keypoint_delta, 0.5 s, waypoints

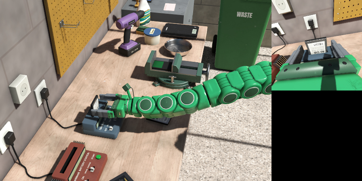R -168 885 1079, -96 11 24, 24 0 97, 94. Camera 984, -1 60 80, 100 1 0

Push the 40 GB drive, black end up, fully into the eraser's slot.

R524465493500501499500500499
